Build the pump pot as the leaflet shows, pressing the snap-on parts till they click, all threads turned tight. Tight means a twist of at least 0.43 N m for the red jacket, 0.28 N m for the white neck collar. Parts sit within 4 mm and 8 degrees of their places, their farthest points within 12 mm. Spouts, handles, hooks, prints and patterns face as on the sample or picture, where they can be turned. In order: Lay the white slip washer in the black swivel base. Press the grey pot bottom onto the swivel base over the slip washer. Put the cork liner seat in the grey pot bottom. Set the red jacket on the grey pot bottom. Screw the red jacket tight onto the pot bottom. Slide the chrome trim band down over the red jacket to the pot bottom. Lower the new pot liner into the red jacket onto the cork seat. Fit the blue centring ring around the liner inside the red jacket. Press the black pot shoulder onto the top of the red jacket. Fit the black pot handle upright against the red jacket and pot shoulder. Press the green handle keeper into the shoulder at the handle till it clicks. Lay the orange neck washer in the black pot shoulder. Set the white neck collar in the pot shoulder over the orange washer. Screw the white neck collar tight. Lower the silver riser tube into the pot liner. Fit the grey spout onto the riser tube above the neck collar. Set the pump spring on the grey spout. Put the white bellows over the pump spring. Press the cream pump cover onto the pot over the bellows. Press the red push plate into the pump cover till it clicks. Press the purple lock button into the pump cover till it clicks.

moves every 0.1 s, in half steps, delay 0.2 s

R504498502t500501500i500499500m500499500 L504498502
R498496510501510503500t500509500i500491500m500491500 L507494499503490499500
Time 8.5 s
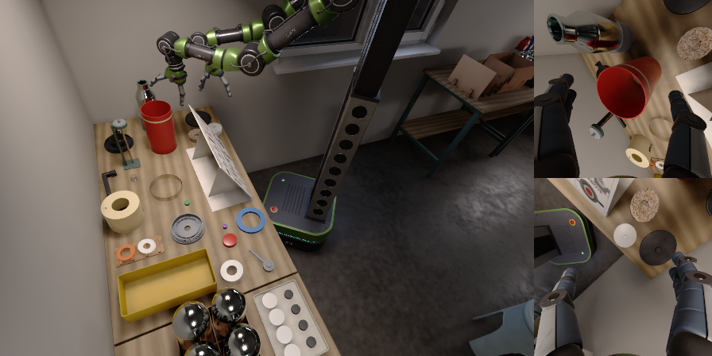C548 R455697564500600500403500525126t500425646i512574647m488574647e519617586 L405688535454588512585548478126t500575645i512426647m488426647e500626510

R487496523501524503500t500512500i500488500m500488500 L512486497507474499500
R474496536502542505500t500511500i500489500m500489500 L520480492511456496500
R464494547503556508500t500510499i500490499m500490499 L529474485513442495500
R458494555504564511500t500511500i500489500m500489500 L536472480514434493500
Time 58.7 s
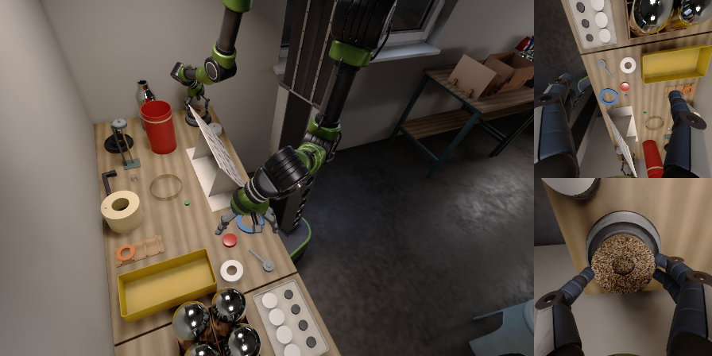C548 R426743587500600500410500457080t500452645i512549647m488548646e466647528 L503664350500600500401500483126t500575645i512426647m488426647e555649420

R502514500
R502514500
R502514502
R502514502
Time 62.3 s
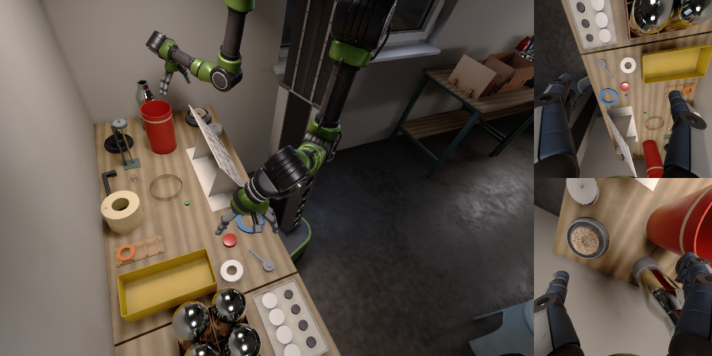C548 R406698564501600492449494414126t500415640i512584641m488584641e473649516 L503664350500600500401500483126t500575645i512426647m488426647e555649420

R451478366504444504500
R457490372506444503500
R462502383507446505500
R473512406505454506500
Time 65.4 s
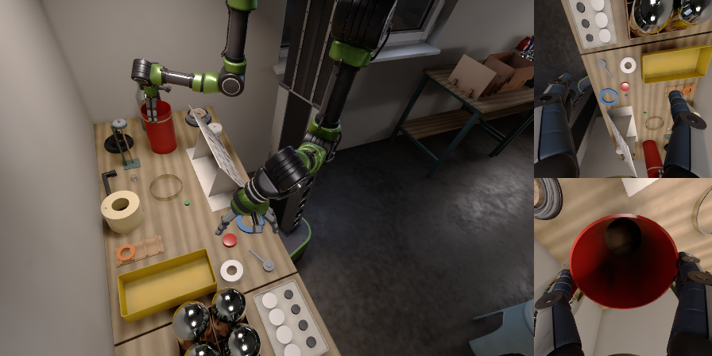C548 R391706526500600500507500400126t500421643i512576646m488576646e479650511 L503664350500600500401500483126t500575645i512426647m488426647e555649420

R502500500t500526507i500477507m500481506
Rt500544507i500462508m500466507
R502486500t500549505i500459506m500461506
R502464500t500552505i500457505m500459506
R503448486500494500500i500457504m500458505
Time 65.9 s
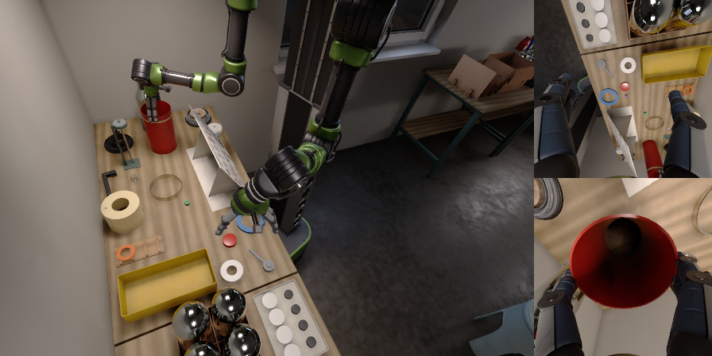C548 R392705526500600500507500400126t500426645i512573647m488572647e479650511 L503664350500600500401500483126t500575645i512426647m488426647e555649420

R508446457502486498500
R515456424502478498500
R520464394502472496500
R524472373500470496500
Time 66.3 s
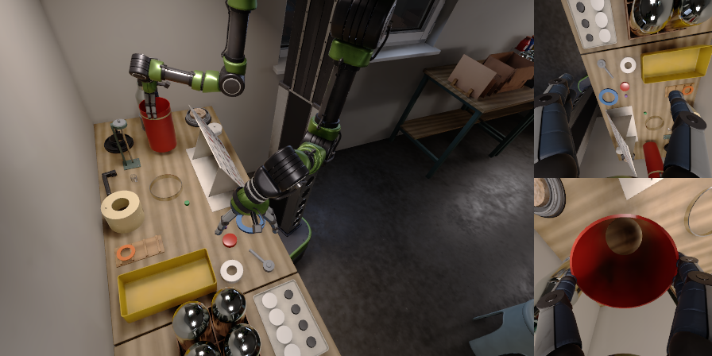C548 R392699524500600500510500401126t500427645i512572646m488572646e480650511 L503664350500600500401500483126t500575645i512426647m488426647e555649420

R527478363500468496500
R530482358498470496500
R532486358498470496500
R534488358498470498500
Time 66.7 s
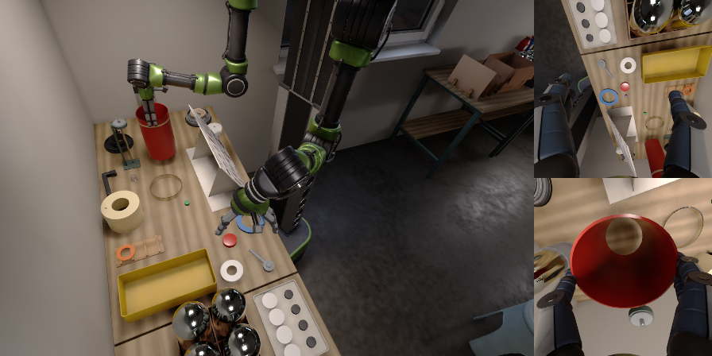C548 R395694502502600502528501404126t500427645i512572646m488572646e481650510 L503664350500600500401500483126t500575645i512426647m488426647e555649420

R537492360498470498500
R539494360496470498500
R539494360496470496500
R541496359498472496500
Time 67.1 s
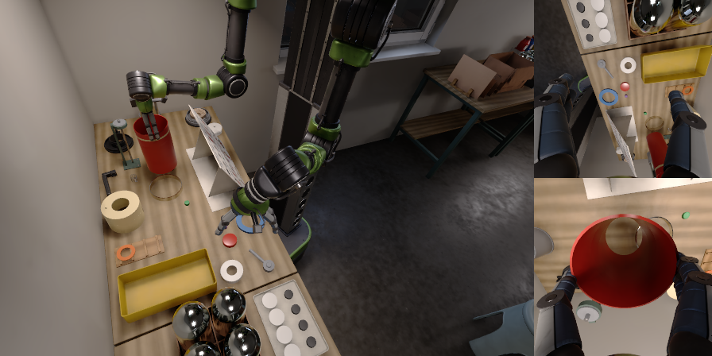C548 R401693479503600502544501410126t500427646i512572646m488572646e479650508 L503664350500600500401500483126t500575645i512426647m488426647e555649420

R542496359498472496500
R545496361498472496500
R547496361498472496500t500549505i500457505
R547494361498472498500
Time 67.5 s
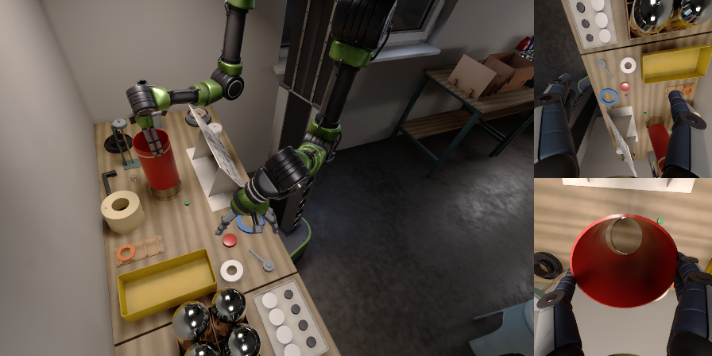C548 R407692455504600502558499419126t500427646i512572646m488572646e475649502 L503664350500600500401500483126t500575645i512426647m488426647e555649420

R547494363500472498500
R547490363500474498500
R547488363500476498500
R547482363502478498500
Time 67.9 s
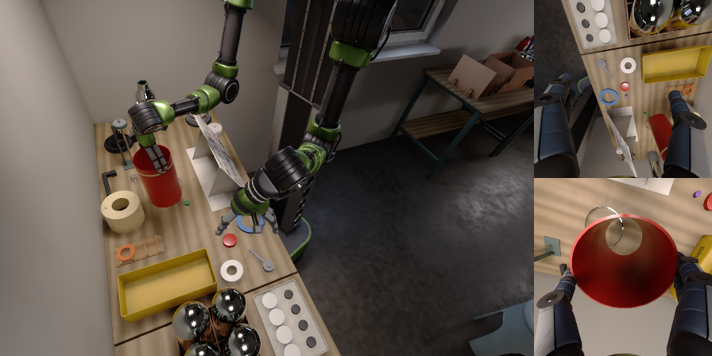C548 R415692432505600503571499429126t500427645i512572646m488572646e471647492 L503664350500600500401500483126t500575645i512426647m488426647e555649420

R547480365502480498500
R549474367504480498500
R551470368504482498500
R554464374506484497500
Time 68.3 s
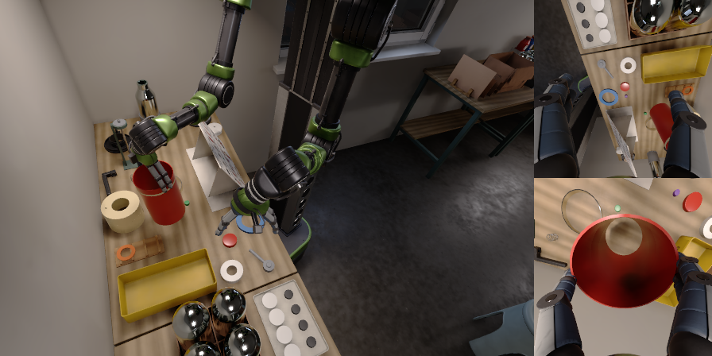C548 R422690410505600505579499439126t500427645i512572646m488572646e468642477 L503664350500600500401500483126t500575645i512426647m488426647e555649420

R553462384506488497500
R549462403506490497500
R541466426504492498500
R529474451
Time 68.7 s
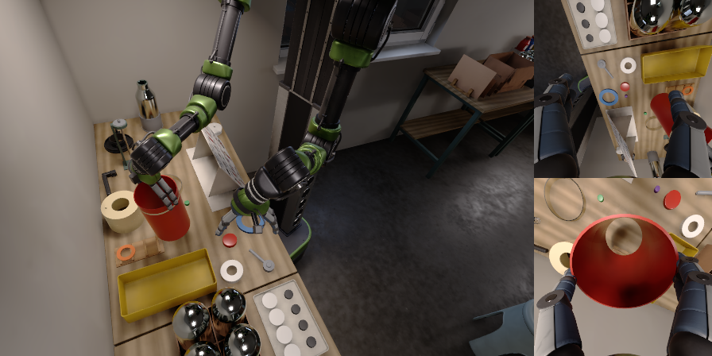C548 R430685391506599509584500445126t500427645i512572646m488572646e468633459 L503664350500600500401500483126t500575645i512426647m488426647e555649420

R516484474
hold
R502494500500500500500
hold
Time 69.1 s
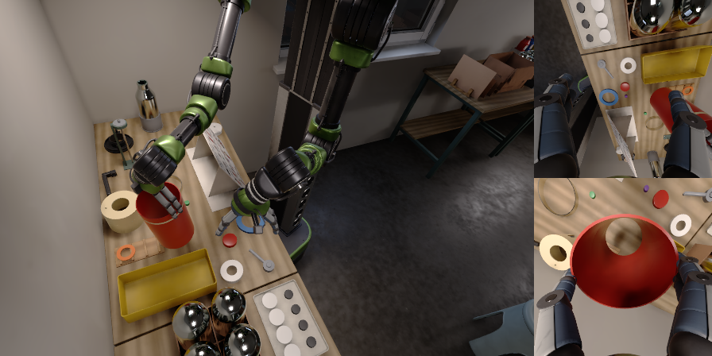C548 R435681380506599512586501448126t500427645i512572646m488572646e468625449 L503664350500600500401500483126t500575645i512426647m488426647e555649421

hold
R500498504
B499499496
Rt500548505i500456505m500457505 B498498489
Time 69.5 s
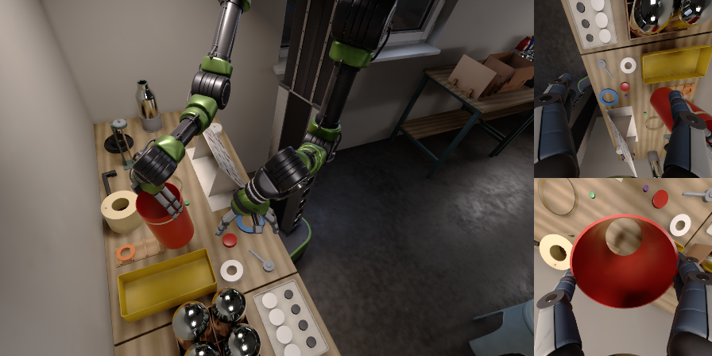C548 R435681380506599512585501448126t500427645i512572646m488572646e468625448 L503664350500600500401500483126t500575645i512426647m488426647e555649421

B497496480
B495494472
B493492465
B492490458
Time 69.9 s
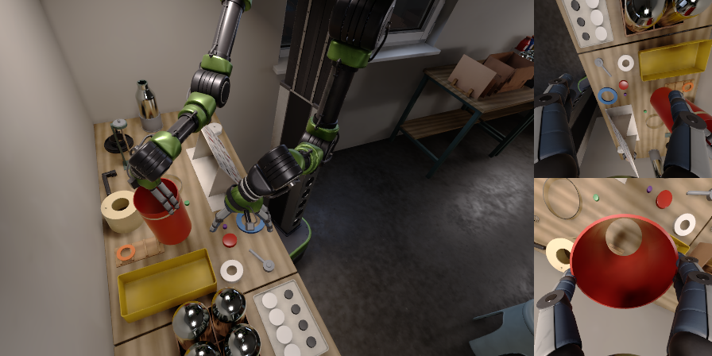C548 R431681386507599512583501445126t500427645i512572646m488572646e467625452 L498664353500600500401500487126t500575645i512426647m488426647e553649421

B491489451
B490488444
B488487438
B487486433
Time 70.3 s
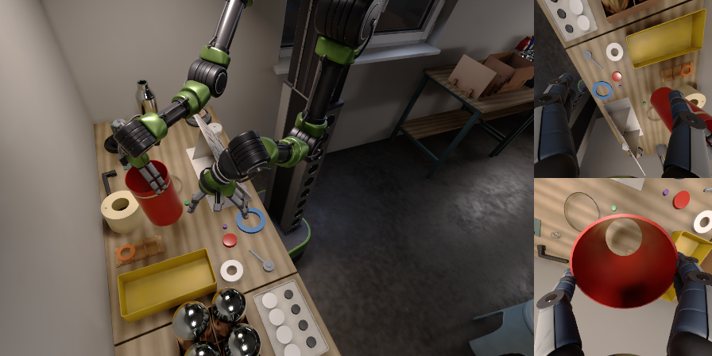C548 R418681407508599510575501434126t500427645i512572646m488572646e463625466 L480664365500600500400500500126t500575645i512426647m488426647e545649425

B486485429
B486484425
B485483421
B484482419
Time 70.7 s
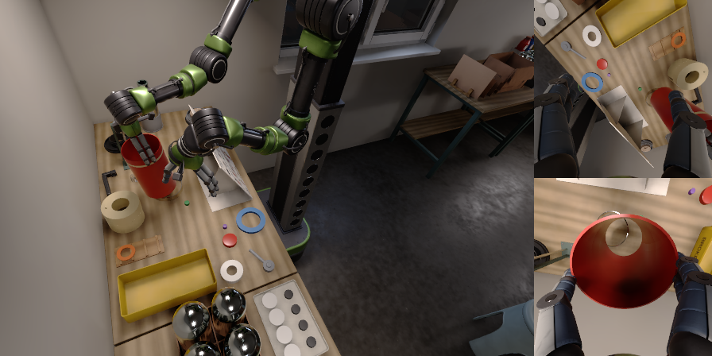C548 R405681441510599509560501420126t500427645i512572646m488572646e461625489 L457664387500600500402500521126t500575645i512426647m488426647e533649432

B484482417
B484482416
B484483416
B483483417
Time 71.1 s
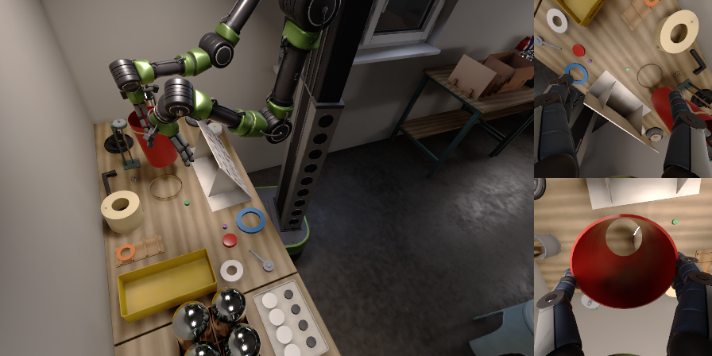C548 R398681485512599506539501408126t500427645i512572646m488572646e464625517 L435664420500600500410500544126t500575645i512426647m488426647e520649445

B484483418
B485483421
B485484424
Rt500547505i500455504 B486484427
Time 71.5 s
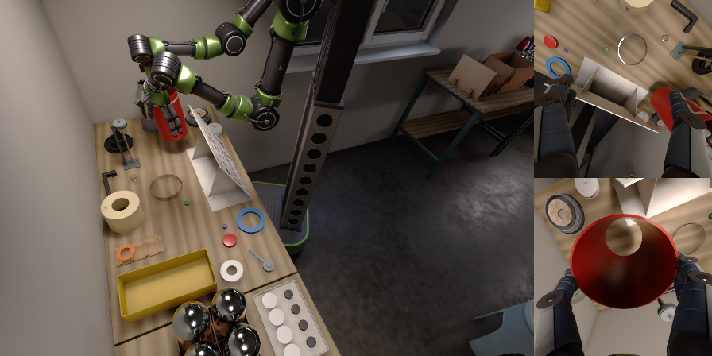C548 R403681529513599502515501401126t500427645i512572646m488572646e475625544 L423664457500600500424500565126t500575645i512426647m488426647e511649461

B487485432
B488487437
B489488443
B491489449
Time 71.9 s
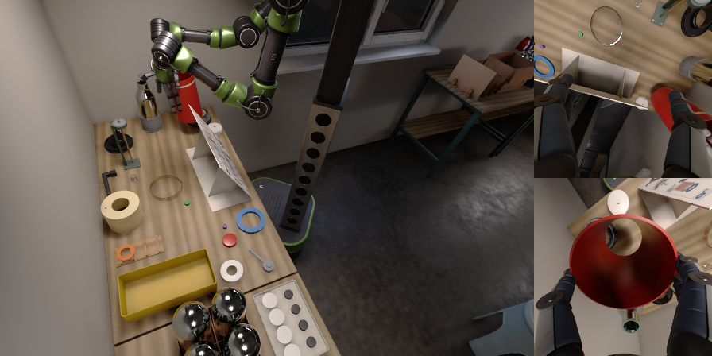C548 R415681566513599500493500400126t500426645i512571646m488571647e489625566 L420664491500600500439500579126t500575645i512426647m488426647e506649476

B492490456
B493492463
B495494471
B496495479
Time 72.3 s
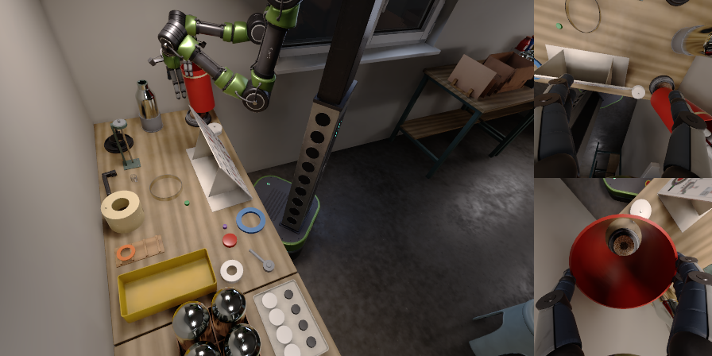C548 R428681589513599498479500402126t500426645i512571646m488571647e502625579 L422664514500600500452500588126t500575645i512426647m488426647e505649487

B498497487
hold
hold
hold
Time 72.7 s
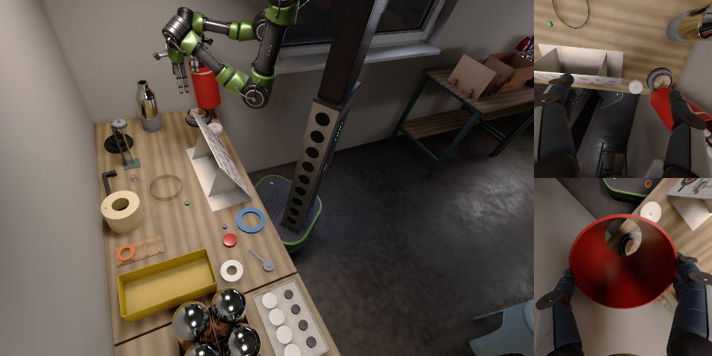C548 R434681597513599497474500404126t500426645i512571646m488571647e508625584 L423664523500600500456500590126t500575645i512426647m488426647e505649492

hold
hold
hold
R502500490499484504500
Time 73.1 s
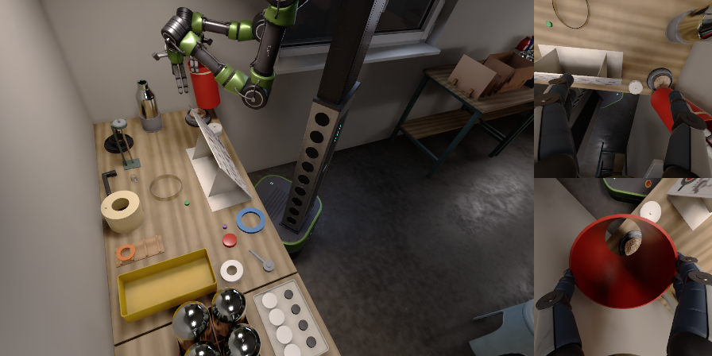C548 R433681596513599497473501404126t500426645i512571646m488571647e508625584 L423664523500600500457500590126t500575645i512426647m488426647e505649492

R496504479499466508500
R491508470498448512500
R488508467498436514500
R487508471498428514500
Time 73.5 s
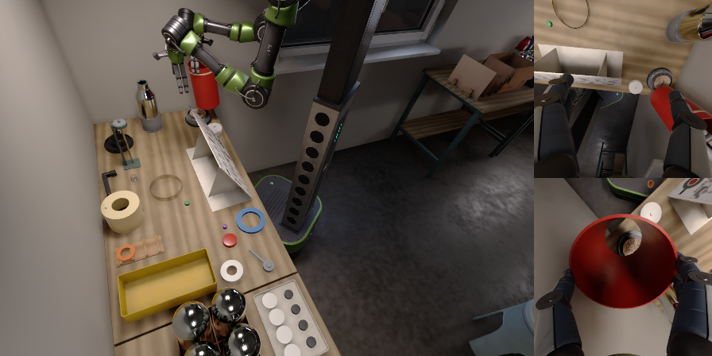C548 R433682595511599498484500401126t500426645i512571646m488571647e510626583 L423664523500600500457500590126t500575645i512426647m488426647e505649492

R488508475498426512500
R489508482498424510500
R488508488499424508500
R487508492499424506500
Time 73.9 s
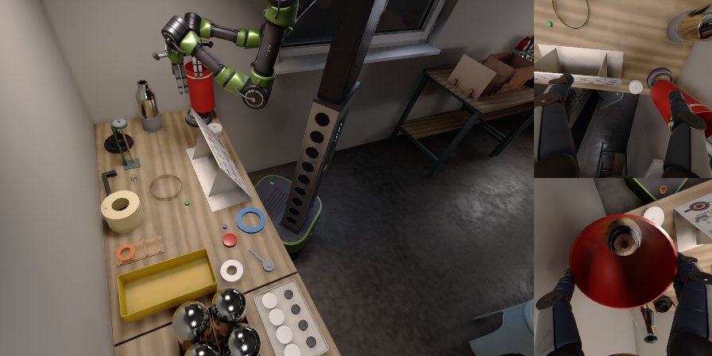C548 R430683590505600499524498403126t500426645i512571646m488571647e517632581 L423664523500600500456500590126t500575645i512426647m488426647e505649492

R487508494497426504500
R489510494497426504500
R491512496497426504500
R492518497499428504500
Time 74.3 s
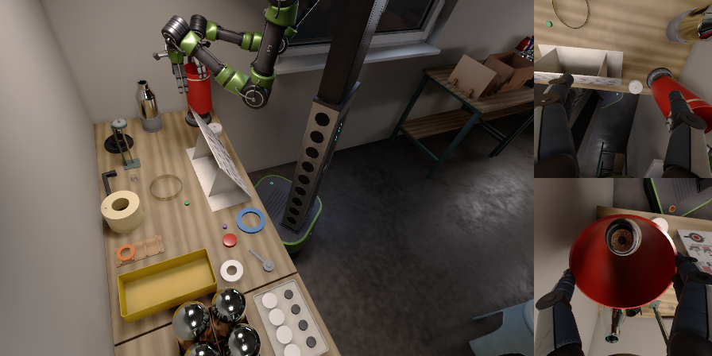C548 R427685588503600500563498422126t500426645i512571646m488571647e523636581 L423664523500600500457500590126t500575645i512426647m488426647e505649492

R494522497499434504500
R498524498499446504500
R500524498499460504500
R502518500500476502500
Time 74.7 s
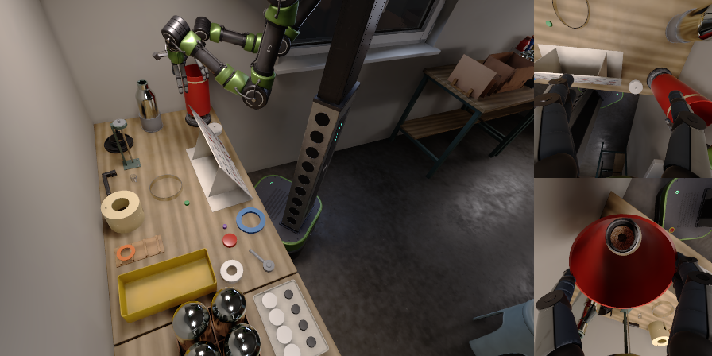C548 R426688587501600500586499449126t500426645i512571646m488571647e527638583 L423664523500600500456500590126t500575645i512426647m488426647e505649492

R502508500500488502500
Rt500547506
hold
hold
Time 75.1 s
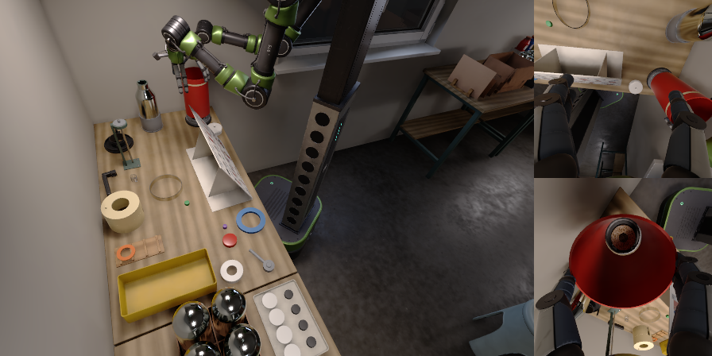C548 R425692587500600500594500466126t500426645i512571646m488571647e528639584 L423664523500600500456500590126t500575645i512426647m488426647e505649492

hold
hold
R504496501
R506496501
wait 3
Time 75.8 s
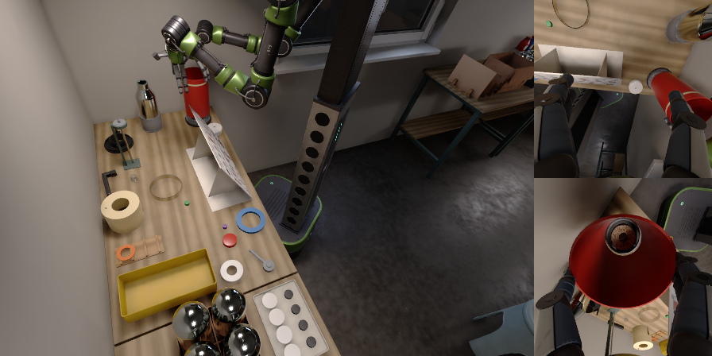C548 R426692587500600500594500466126t500426645i512571646m488571647e529640584 L423664523500600500456500590126t500575645i512426647m488426647e505649492

hold
R502502498
R501506496
R501508494
R501510496
R502510498
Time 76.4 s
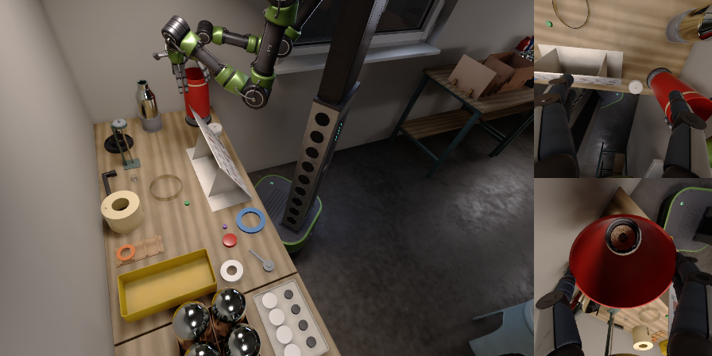C548 R426692587500600500594500466126t500426645i512571646m488571647e529640584 L423664523500600500456500590126t500575645i512426647m488426647e505649492

R504512499
R504512501
R504512501
R502512500
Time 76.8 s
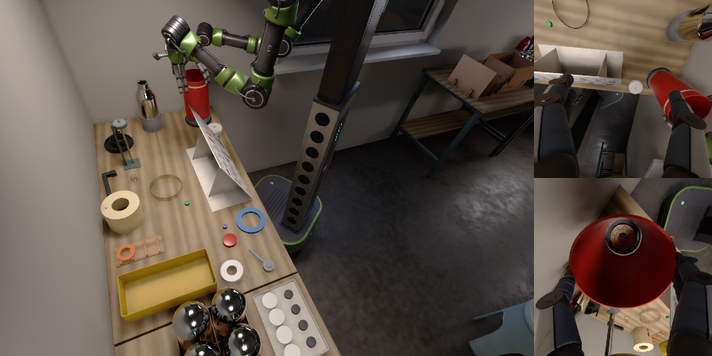C548 R425695587500600500594500466126t500426645i512571646m488571647e529639584 L423664523500600500456500590126t500575645i512426647m488426647e505649492

R502512500
R502512500t500546506i500455504
R504510501
hold
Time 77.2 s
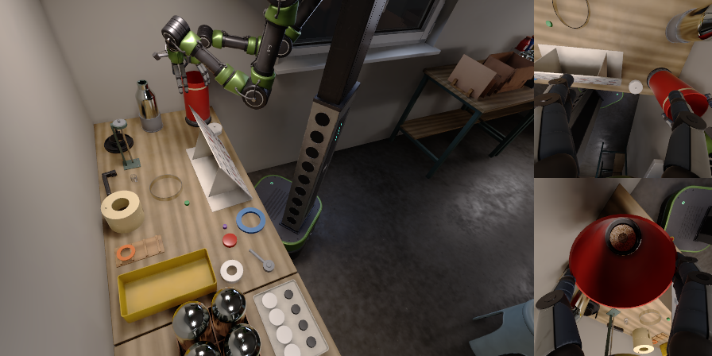C548 R425697587500600500594500466126t500426645i512571646m488571647e529639584 L423664523500600500456500590126t500575645i512426647m488426647e505649492

R504496501
hold
hold
hold
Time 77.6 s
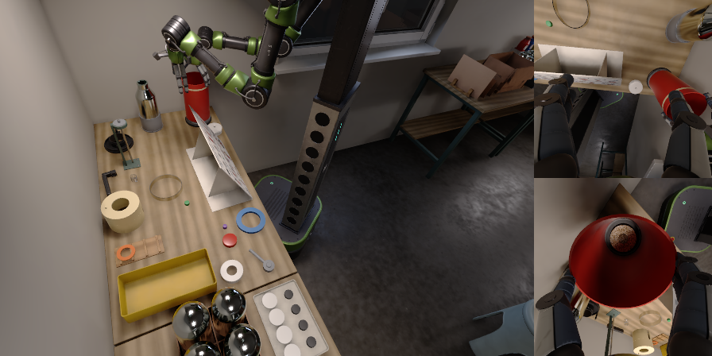C548 R426698587500600500594500466126t500426645i512571646m488571647e529640584 L423664523500600500457500590126t500575645i512426647m488426647e505649492

hold
hold
R502500498500540500500
R504504501500580500500
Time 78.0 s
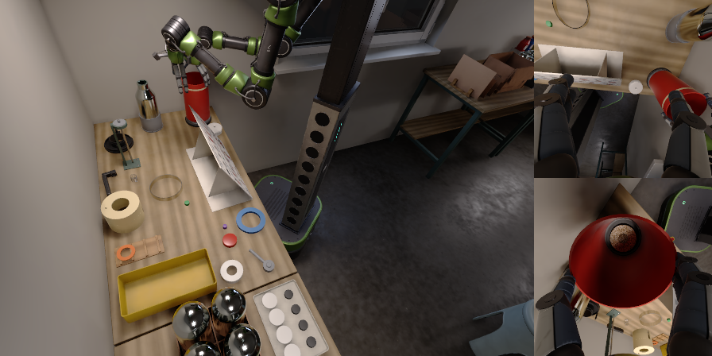C548 R426698587500600500594500466126t500426645i512571646m488571647e529640584 L423664523500600500456500590126t500575645i512426647m488426647e505649492

R504504501500610498500
R504504501500622498500
R504504501500626498500
R504504503500628498500
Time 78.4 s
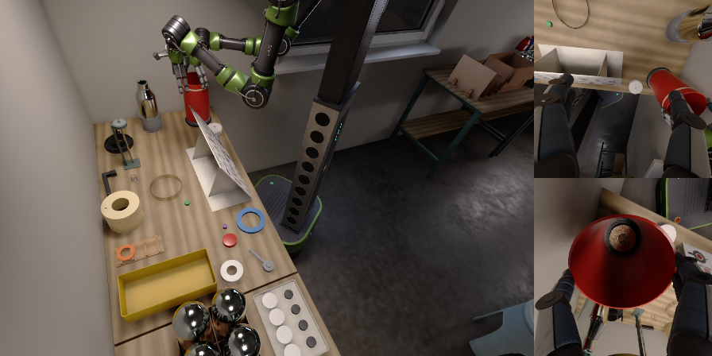C548 R426698587500600499572500431126t500425645i512570647m488570647e526638582 L423664523500600500456500590126t500575645i512426647m488426647e505649492

R504504503500628498500
R504504503500628498500
R504504503500622498500
R506504503500616498500
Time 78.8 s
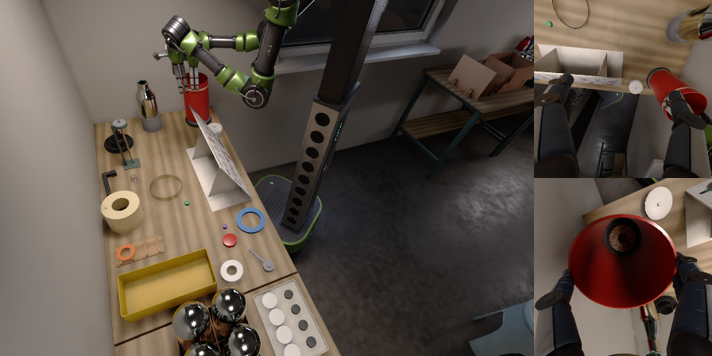C548 R426698587499600500509500400126t500425645i512570647m488570647e514630579 L423664523500600500457500590126t500575645i512426647m488426647e505649492

R506504503500588498500
R506504503500554498500
hold
R508504503
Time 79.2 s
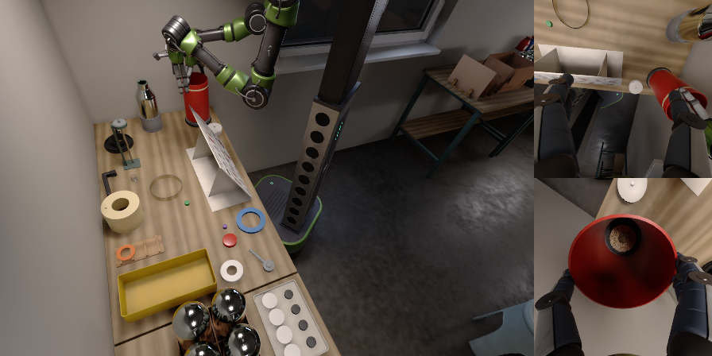C548 R425698586499600501451500413126t500425645i512570646m488570647e499615578 L423664523500600500456500590126t500575645i512426647m488426647e505649492

hold
hold
R506502501t500530507i500471506m500473506
R502498498t500507502i500493502m500494502
R502498498500500500500t500499500i500501500m500501500
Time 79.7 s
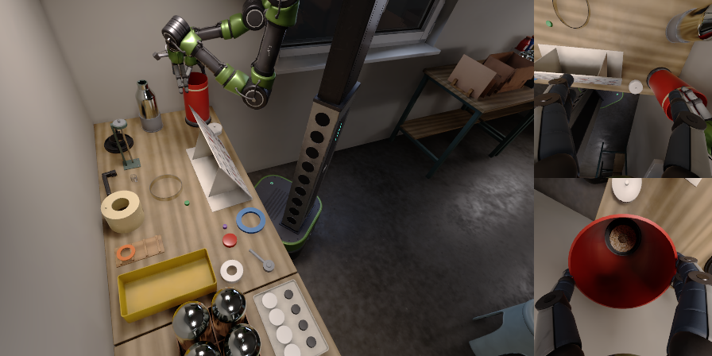C548 R425698586500600501446500416126t500425645i512570646m488570647e496611579 L423664523500600500456500590126t500575645i512426647m488426647e505649492

Rt500498500i500502500m500502500
Rt500498500i500503500m500503500
Rt500497499i500505498m500505498
Rt500489493i500514493m500513493
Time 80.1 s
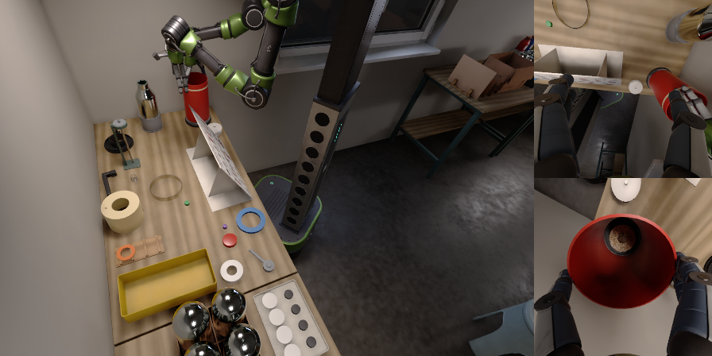C548 R425698586500600501446500416126t500421643i512573646m488573646e496611578 L423664523500600500457500590126t500575645i512426647m488426647e505649492

R504496501500494500500t500489492i500512493m500512493
R506498503496470501500t500492494
R509502508491444503500t500499499m500504497
R512504510487422504500
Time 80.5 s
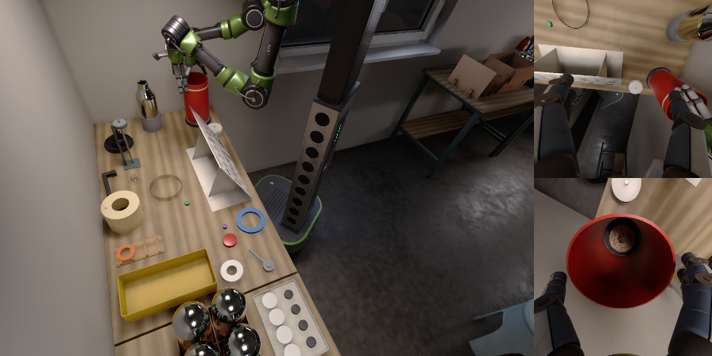C548 R425698586500600501447500415126t500411637i512585641m488584641e496611578 L423664523500600500457500590126t500575645i512426647m488426647e505649492

R510504510485400503500m500501499
R504504509484382501500
R501504506482368499500
R497504506482362497500
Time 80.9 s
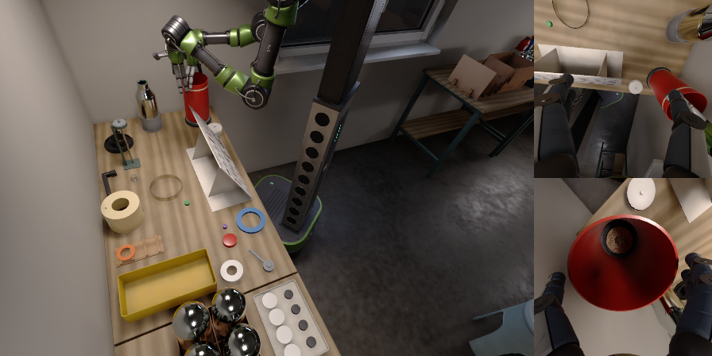C548 R426699587499600494482494402126t500411637i512587639m488586639e507624580 L423664523500600500456500590126t500575645i512426647m488426647e505649492

R496504501487360496500
R496500501494360497500
R498500498498360500500
R498498498500366502500
